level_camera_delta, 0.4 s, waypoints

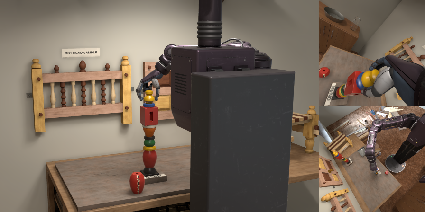R -43 275 1624, 0 100 0, -99 0 11, 46, tips 13 10 104, 20 68 105, 5 68 105, -8 34 55, -18 33 49. Base. Camera 631, 0 19 98, 100 0 0

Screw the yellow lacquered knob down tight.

R500500500500441501484t501513499i499492500m500492499r500500500l500500500 B500500500
